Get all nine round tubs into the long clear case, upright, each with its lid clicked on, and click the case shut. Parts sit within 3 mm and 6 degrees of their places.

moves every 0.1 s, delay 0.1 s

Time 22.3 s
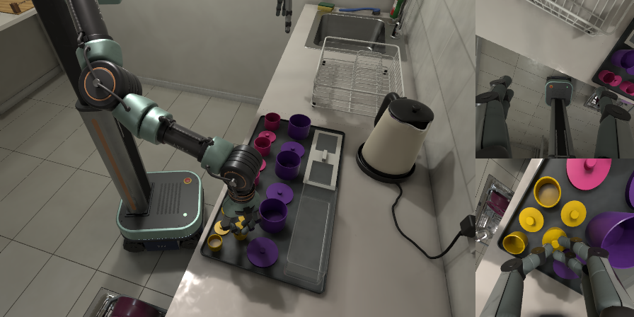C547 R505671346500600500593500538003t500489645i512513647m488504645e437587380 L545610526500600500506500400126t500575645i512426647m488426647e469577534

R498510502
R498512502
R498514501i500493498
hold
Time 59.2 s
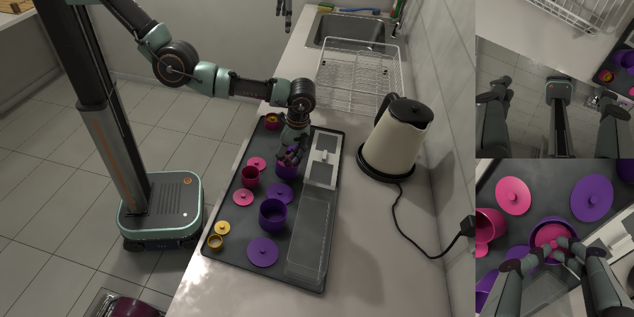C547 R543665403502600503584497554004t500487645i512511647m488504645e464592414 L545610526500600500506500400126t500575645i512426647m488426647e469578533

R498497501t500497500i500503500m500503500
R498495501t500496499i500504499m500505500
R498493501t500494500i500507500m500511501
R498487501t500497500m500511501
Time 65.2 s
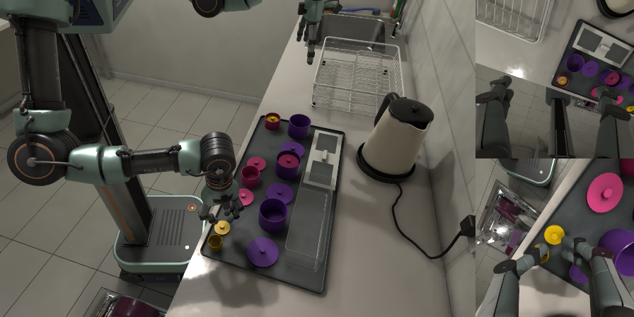C547 R493666351500600500592500538020t500481645i512518647m488518646e413600343 L556610471500600500501500400126t500575645i512426647m488426647e482577484

R499499501
hold
R499502500
R499506500
R500512500
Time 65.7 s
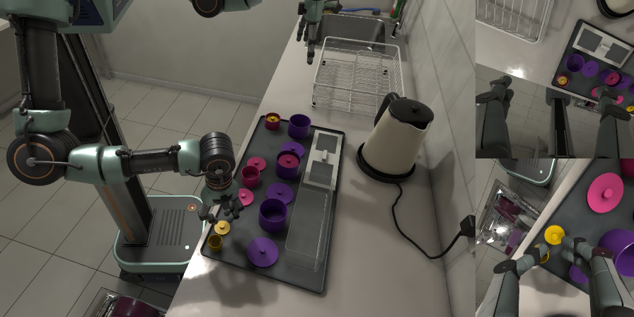C547 R493667351500600500592500538020t500481645i512518647m488518646e413600344 L556610471500600500501500400126t500575645i512426647m488426647e482577484

R500516500
R499515500
R499512501
R500507501
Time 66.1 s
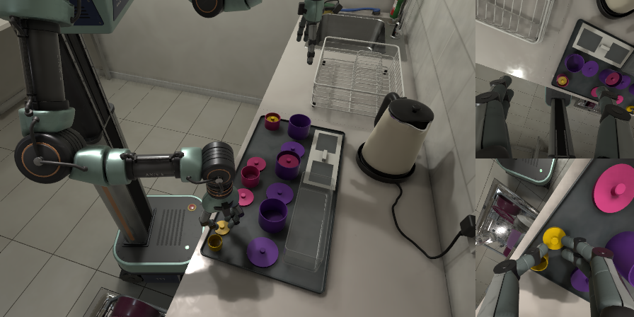C547 R493673350500600500592500538020t500481645i512518647m488518646e414603348 L556610471500600500501500400126t500575645i512426647m488426647e482577483

R499504501
R499501501
R499500501
hold
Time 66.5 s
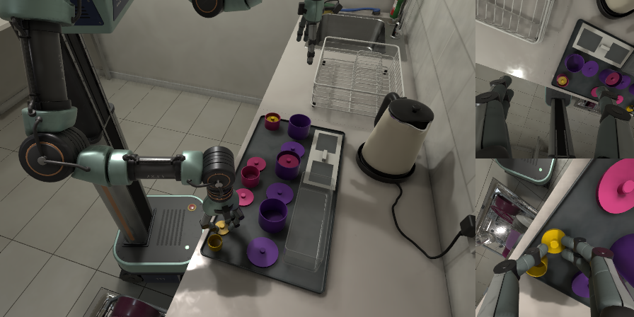C547 R493675351500600500592500538020t500481645i512518647m488518646e414603349 L556610471500600500501500400126t500575645i512426647m488426647e482577483

hold
Rt500504500i500494499m500495500
Ri500494500
hold
Rt500504500i500495500m500495500
Rt500499500i500495500m500495500
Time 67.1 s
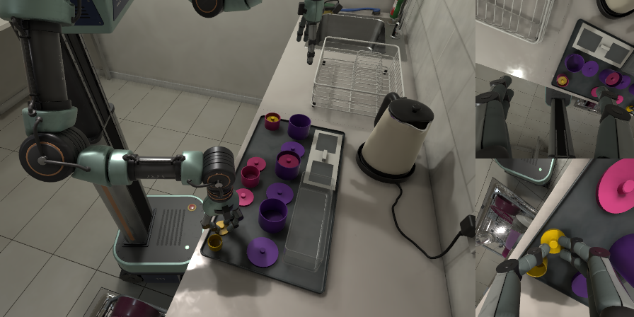C547 R493675351500600500592500538012t500484645i512513647m488514646e414603349 L556610471500600500501500400126t500575645i512426647m488426647e482577483

Ri500495500m500495500
Ri500499500m500495500
Rm500495500
Ri500499500m500498500
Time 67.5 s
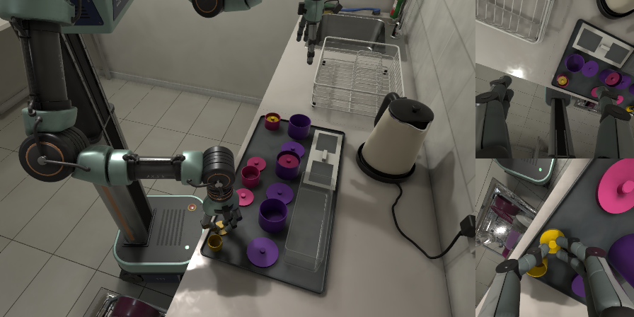C547 R493675351500600500592500538009t500483645i512510647m488508647e414603349 L556610471500600500501500400126t500575645i512426647m488426647e482577483

Rt500504499i500496499m500499499
Rt500507498i500493498m500497498
hold
R499497501
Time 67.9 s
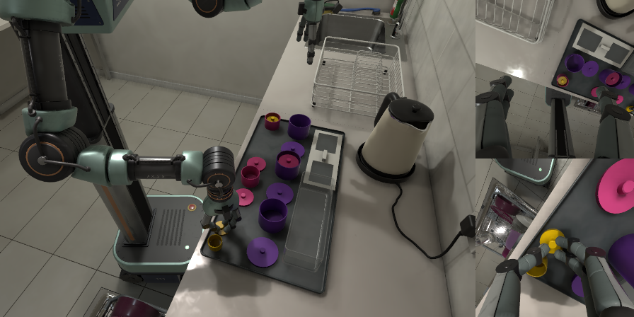C547 R493675351500600500592500538006t500484645i512509647m488505645e414603349 L556610471500600500501500400126t500575645i512426647m488426647e482577483

R499493501
R499487499i500493497
R497481497i500492497m500499500
R495480491
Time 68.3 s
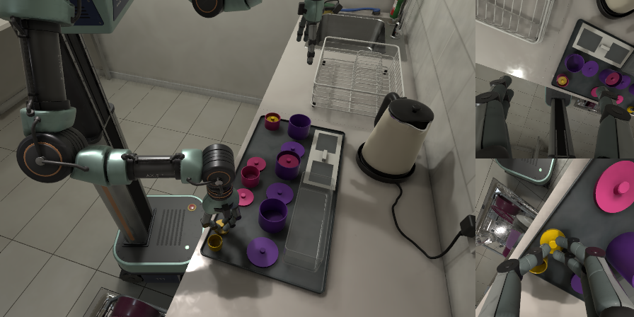C547 R493672350500600500592500538005t500485645i512509647m488504645e413601345 L556610471500600500501500400126t500575645i512426647m488426647e482577483

R493483484
R492488480
R492493481
R493496484
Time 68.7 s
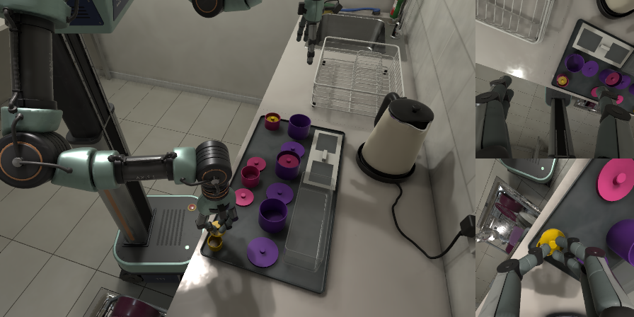C547 R490666343500600500592500538004t500485645i512509647m488503645e412592334 L556610471500600500501500400126t500575645i512426647m488426647e482577483

R495497490
R497498495
hold
R499499500499500500500
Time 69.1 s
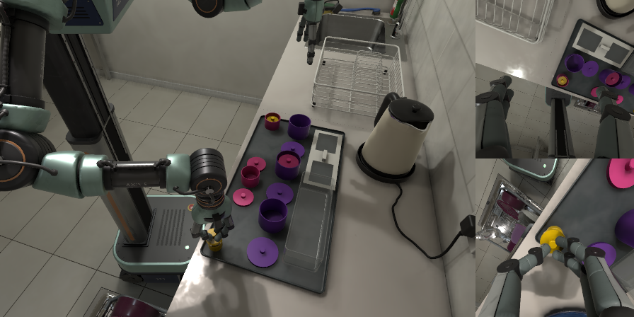C547 R489665338500600500592500538004t500485645i512509647m488503645e411589331 L556610471500600500501500400126t500575645i512426647m488426647e482577484

hold
R499499501
R500501501
R501506502
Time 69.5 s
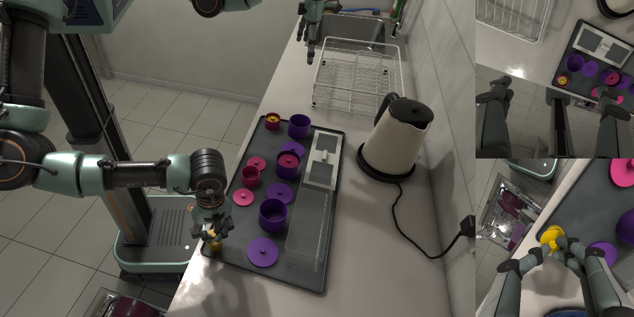C547 R489665338500600499592500538004t500485645i512509647m488503645e411590332 L556610471500600500501500400126t500575645i512426647m488426647e482577484

R501510502
R500512501
R499512501
R499512501
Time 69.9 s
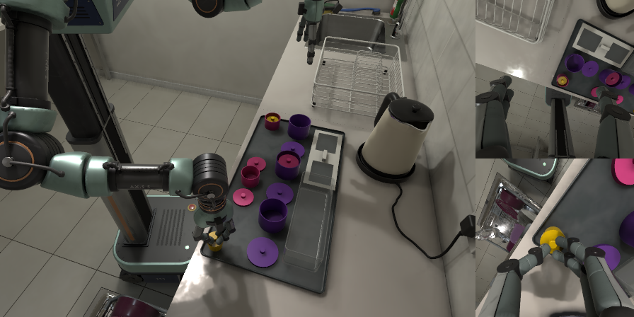C547 R489670339500600500592500538004t500485645i512509647m488503645e412594336 L556610471500600500501500400126t500575645i512426647m488426647e482577484

R498511501
R498513501
R498514500
hold
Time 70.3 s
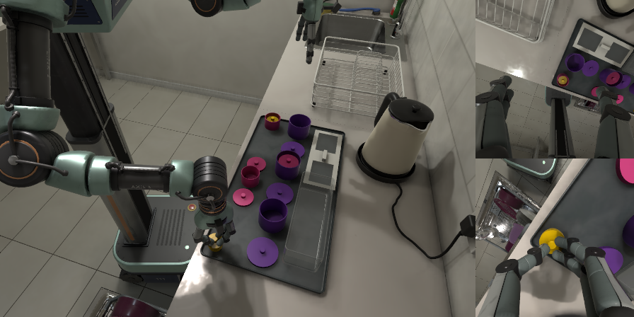C547 R490671339500600499592500539005t500484645i512508646m488503645e413595337 L556610472500600500501500400126t500575645i512426647m488426647e482577484

R497511500
R497506500
R497502500
R497499500
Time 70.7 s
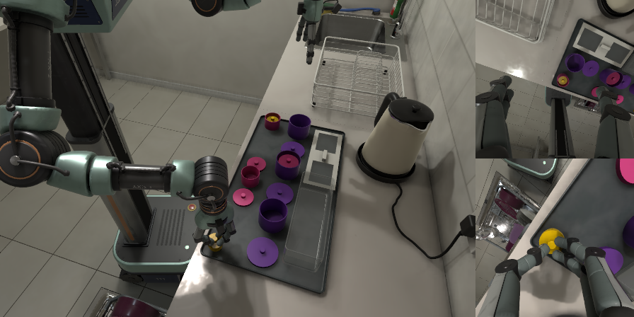C547 R490671339500600499592501539005t500484645i512508646m488503645e412595337 L556610472500600500501500400126t500575645i512426647m488426647e482577484

R497498500
hold
hold
hold
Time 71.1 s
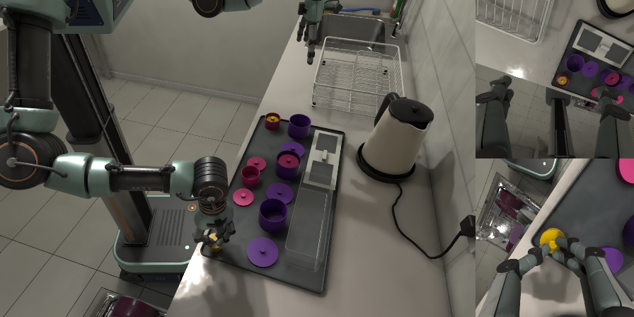C547 R489671339500600500592500538004t500485645i512509647m488503645e412594336 L556610471500600500501500400126t500575645i512426647m488426647e482577484

hold
R499494502
R501489505
R505485513
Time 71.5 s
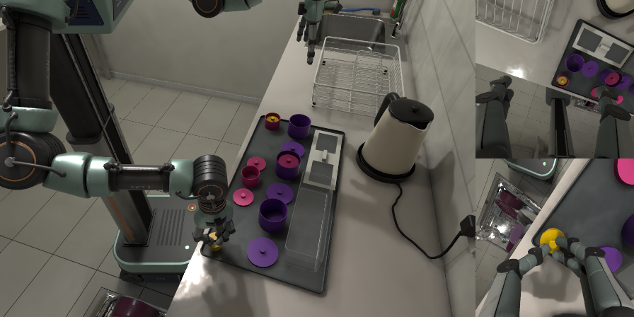C547 R490669339500600500592500538004t500485645i512509647m488503645e412593335 L556610471500600500501500400126t500575645i512426647m488426647e482577483

R509482522
R513482533
R517484543
R520487548
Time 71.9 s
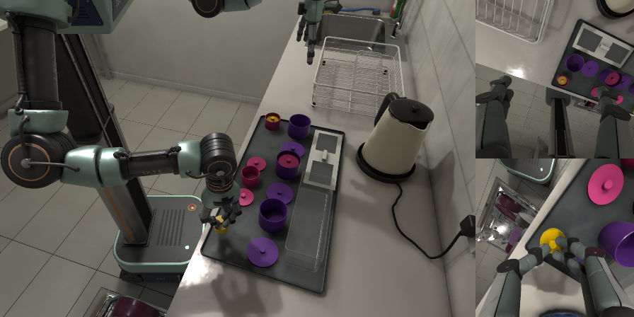C547 R496662353500600500592500538004t500485645i512509647m488503645e416601345 L556610471500600500501500400126t500575645i512426647m488426647e482577484

R521490550
R521492550
R521494549
R519496547
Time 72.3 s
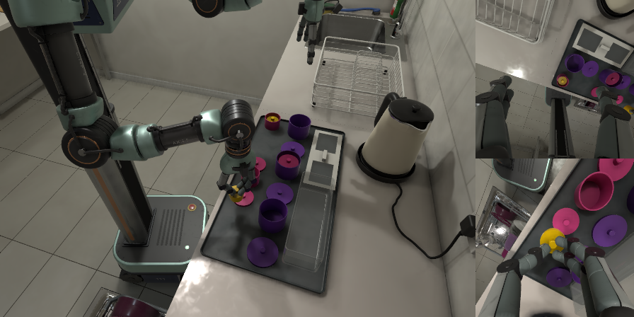C547 R505659374500600499592500538004t500485645i512509647m488503645e426612371 L556610472500600500501500400126t500575645i512426647m488426647e482577483

R518497544
R515498536
R511498528
R507499519
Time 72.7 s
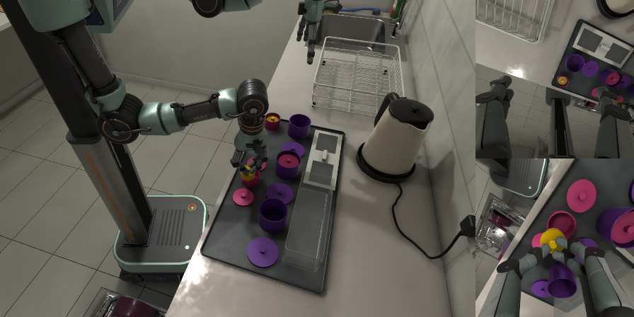C547 R512658390500600499592501538004t500485645i512509647m488503645e434613390 L556610472500600500501500400126t500575645i512426647m488426647e482577483

R503499510
R501499504
hold
hold
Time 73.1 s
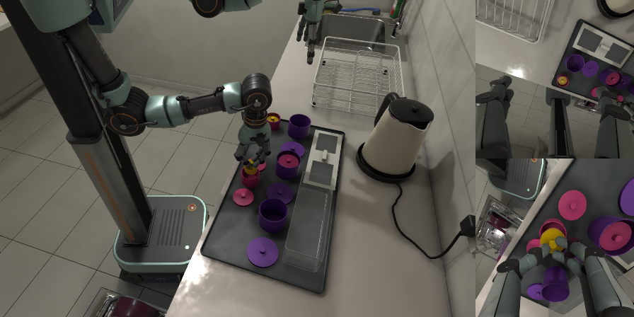C547 R514658393500600499592500538004t500485645i512509647m488503645e435612393 L556610471500600500501500400126t500575645i512426647m488426647e482577483

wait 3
R498500500
R498500499
hold
hold
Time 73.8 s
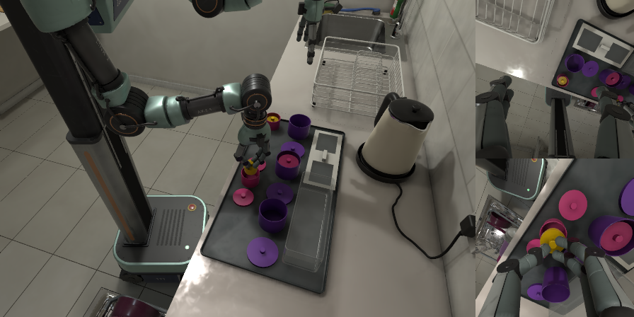C547 R514658393500600499592500538004t500485645i512509647m488503645e435612393 L556610472500600500501500400126t500575645i512426647m488426647e482577483

hold
Ri500491496m500500499
hold
hold
Ri500492497m500499499
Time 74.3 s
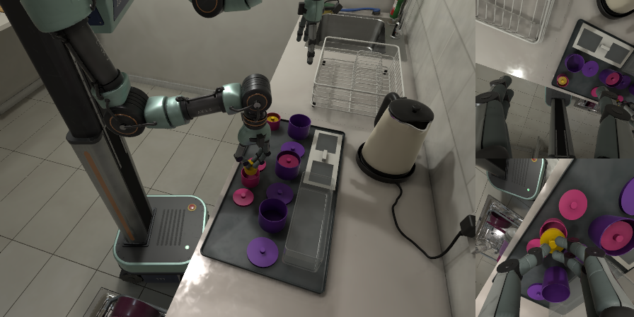C547 R514658393500600499592500538004t500485645i512508647m488502644e435612393 L556610472500600500501500400126t500575645i512426647m488426647e482577483

hold
Rm500498499
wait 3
R499502501501500500500
R499505501
R499509500501500500500
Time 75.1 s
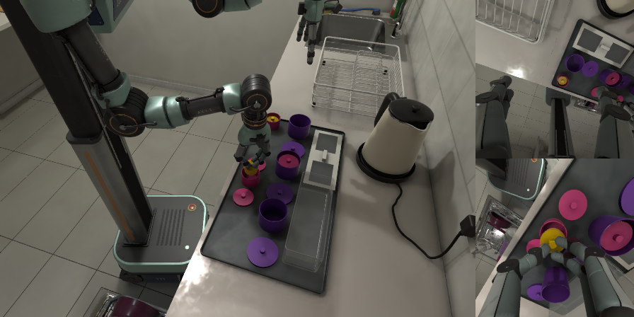C547 R514659393500600500592500538003t500485645i512508647m488501643e435613392 L556610472500600500501500400126t500575645i512426647m488426647e482577483

R499512500
R499515500501500500500
R499515501
R499513501
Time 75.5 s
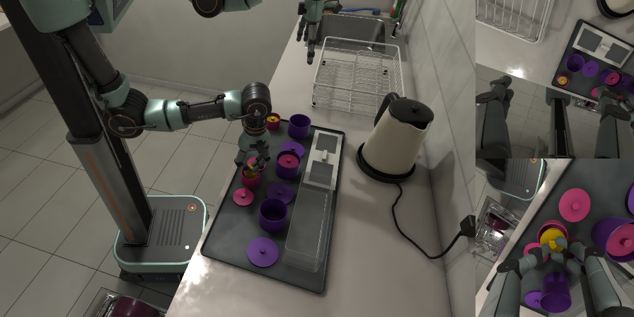C547 R514665393500600502592500538003t500485645i512508647m488501643e434613391 L556610472500600500501500400126t500575645i512426647m488426647e482577483

R499510501
R499506501
R499504500
hold
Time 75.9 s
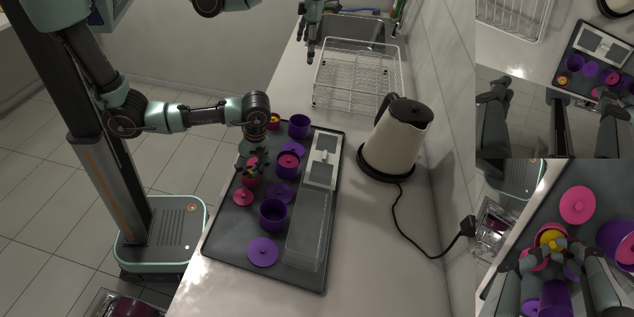C547 R514669393500600502592500538003t500485645i512508647m488501643e434613391 L556610472500600500501500400126t500575645i512426647m488426647e482577483

hold
Ri500495498m500500499
Rt500496500i500502500m500501500
Rt500497500m500502500
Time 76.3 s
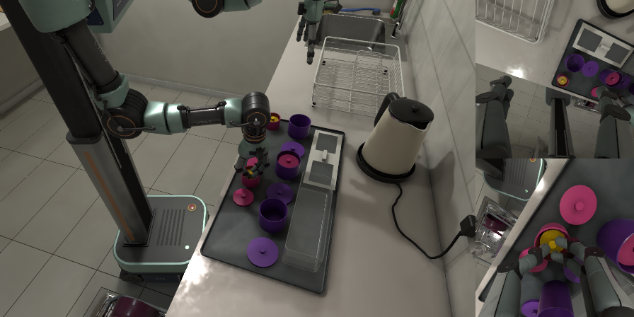C547 R514670393500600502592500538003t500485645i512508647m488501642e434613391 L556610472500600500501500400126t500575645i512426647m488426647e482577483

Rt500498499i500502500m500500499
Rt500497499i500503500
Rt500496500m500499499
Ri500504501m500498498
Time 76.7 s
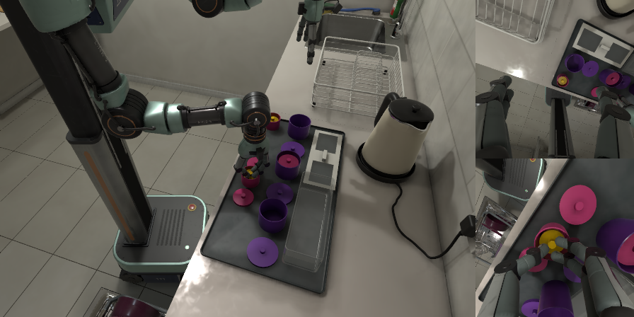C547 R514670393500600502592500538005t500482644i512509646m488501641e434613391 L556610472500600500501500400126t500575645i512426647m488426647e482577483

hold
hold
hold
hold
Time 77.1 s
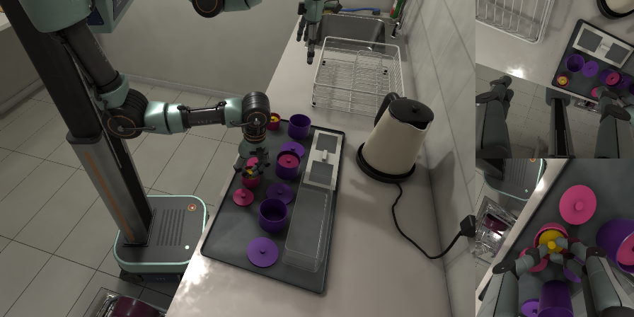C547 R514669393500600502592500538005t500482644i512509646m488499640e434613391 L556610472500600500501500400126t500575645i512426647m488426647e482577483

R499497501
R499493501
R499488501t500500502i500500501m500500501
R499486500
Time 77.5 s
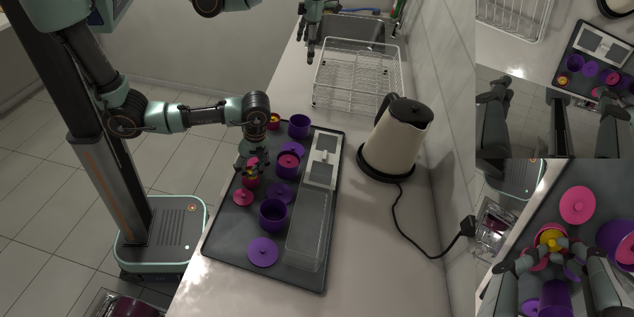C547 R514668393500600502592500538009t500480645i512512647m488499640e434613391 L556610472500600500501500400126t500575645i512426647m488426647e482577483

R498488500t500502501i500499500
R498492500t500501500
hold
hold
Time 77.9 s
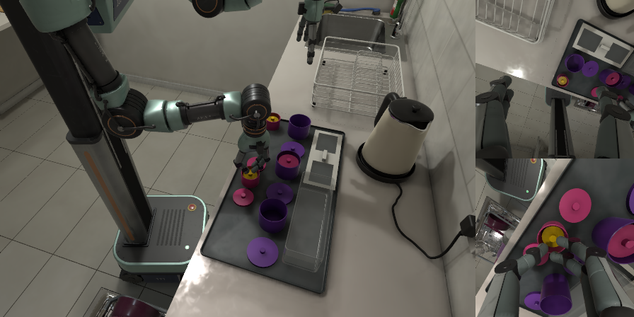C547 R513664393500600502592500538007t500481646i512510647m488499641e434613391 L556610472500600500501500400126t500575645i512426647m488426647e482577483

R497498496499499500500t500503500i500505500m500510504
R495498490498498500500t500499500i500507500m500519506
R492500481499494499500t500499500
R489501473500491499500
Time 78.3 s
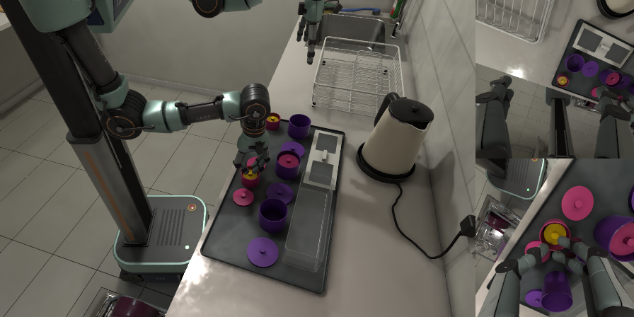C547 R512663390500600500591500541014t500482646i512515647m488510645e432613387 L556610472500600500501500400126t500575645i512426647m488426647e482577483

R488503472500491500500
R490504474500492500500
R493504482500494500500
R496502490
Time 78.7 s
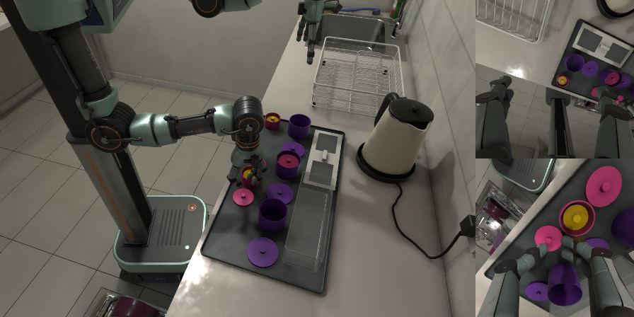C547 R508665378500600500585500552020t500481646i512517647m488518647e428612376 L556610471500600500501500400126t500575645i512426647m488426647e482577483

R497501497500499500500
hold
hold
hold
